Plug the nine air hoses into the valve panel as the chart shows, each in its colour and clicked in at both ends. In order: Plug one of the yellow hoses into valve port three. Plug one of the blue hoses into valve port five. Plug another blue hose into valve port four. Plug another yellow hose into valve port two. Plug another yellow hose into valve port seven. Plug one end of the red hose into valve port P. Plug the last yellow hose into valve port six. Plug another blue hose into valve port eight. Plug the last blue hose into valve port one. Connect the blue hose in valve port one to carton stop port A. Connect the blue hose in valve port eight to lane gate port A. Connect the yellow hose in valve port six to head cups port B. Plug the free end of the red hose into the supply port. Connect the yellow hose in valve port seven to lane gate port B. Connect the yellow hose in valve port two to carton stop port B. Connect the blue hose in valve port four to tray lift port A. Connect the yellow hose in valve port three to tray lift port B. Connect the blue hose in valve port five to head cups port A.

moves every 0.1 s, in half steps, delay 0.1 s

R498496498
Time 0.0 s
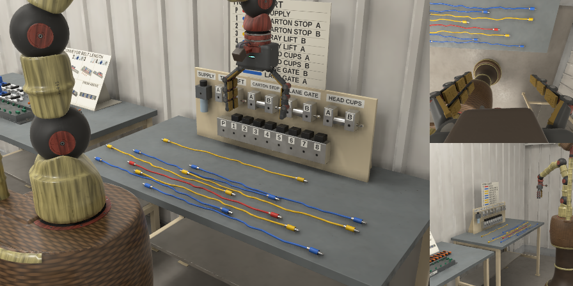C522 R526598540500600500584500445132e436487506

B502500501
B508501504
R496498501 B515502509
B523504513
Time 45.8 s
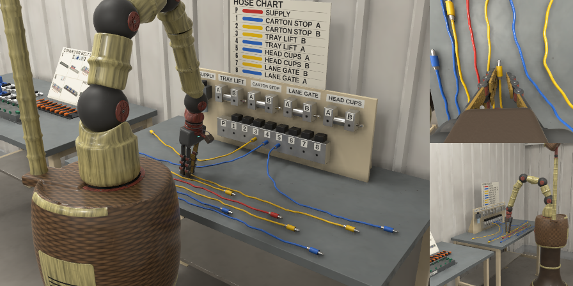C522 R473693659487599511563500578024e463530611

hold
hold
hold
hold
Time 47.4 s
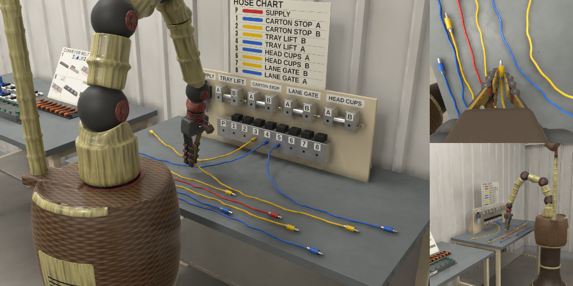C522 R476683661489599513575500567013e462523607

R540482522500540500500
R540482522502540500500
R540482522502538500500
R538484520500538500500
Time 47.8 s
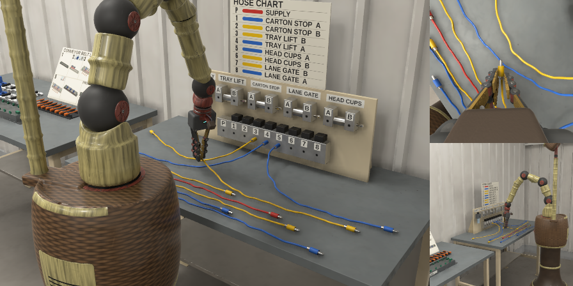C522 R484680666492598516590500544013e465522607

R538484522500538498500
R538482522500540498500
R538482522502540500500
R538484522502540500500
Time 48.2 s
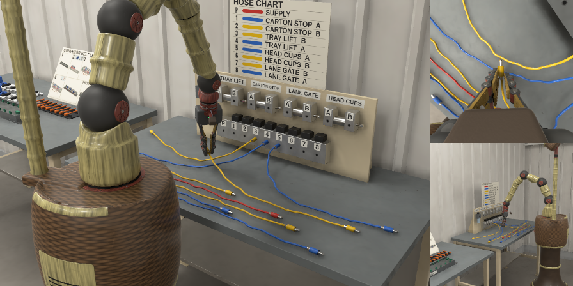C522 R492677671497598517598500518013e466522608

R538484524502538500500
R537484527500538498500
R535482527500540498500
R531482528500540500500
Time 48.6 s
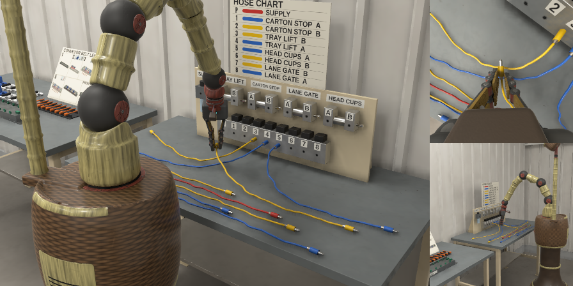C522 R500675676502598518600500491013e468522609

R531482529502540500500
R533484531502538500500
R531488531500538500500
R529498532500540500500
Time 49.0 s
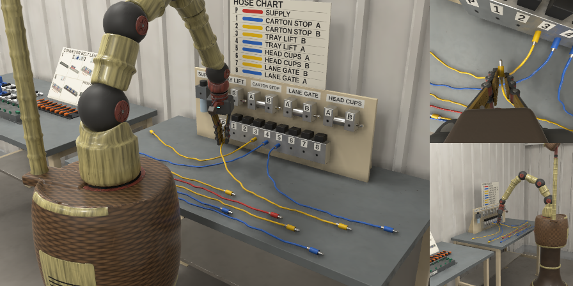C522 R506672683506598517593500464013e469523612

R532506533502538498500
R535518539502530498500
R539522544502520498500
R535518543500510500500
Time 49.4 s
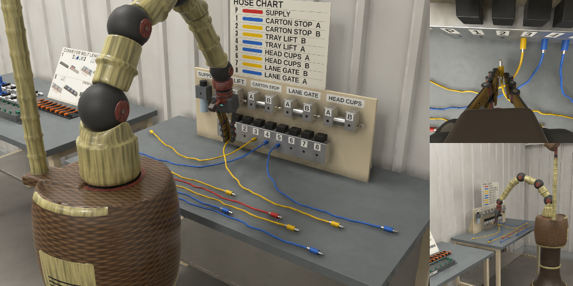C522 R513673690511598515582500442013e471528616

R527508532
R514498514
hold
hold
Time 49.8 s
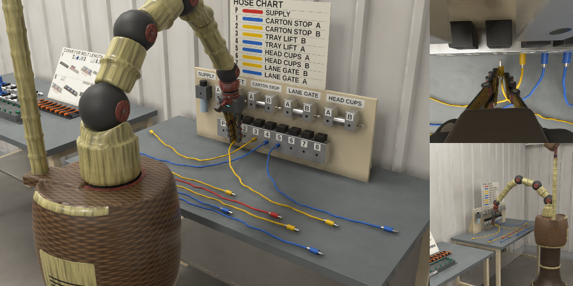C522 R518676697511598514579500439013e474535621

R498496498
hold
hold
hold
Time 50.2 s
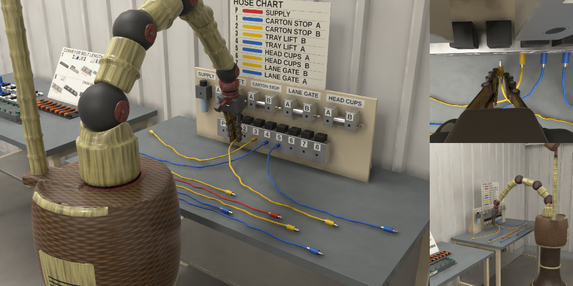C522 R518676697511598514579500439013e474535621

R500496498
hold
hold
R503496506502500500500
R508496511504500499500
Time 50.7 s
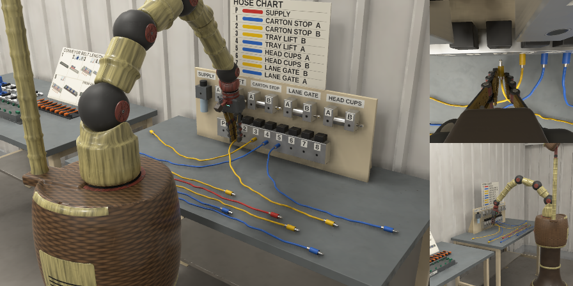C522 R518676697511598514579500439013e474535621

R512496514
R512496514
R512494514
R512494512
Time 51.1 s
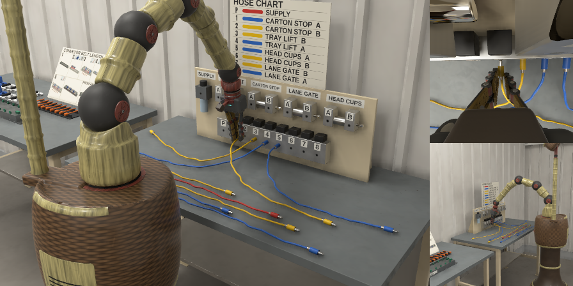C522 R520676700511598515579501439013e475536622

R512492514
R515492520
R515492518
R515492520
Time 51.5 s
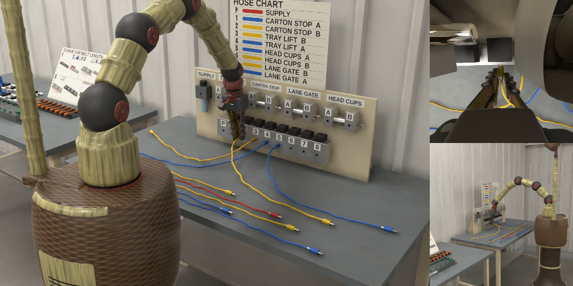C522 R522676702510598514579500439013e476539623

R515490520
R512490514
R505492503
R497494496
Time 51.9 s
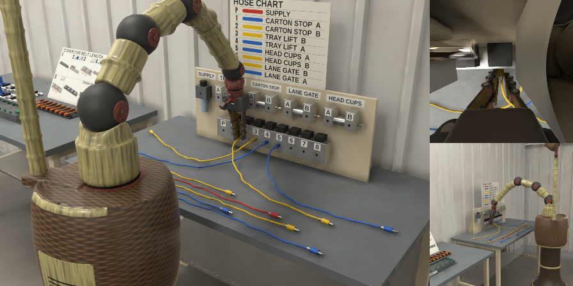C522 R523676703510599514579500439013e477540624

hold
hold
R497494496500500500511
hold
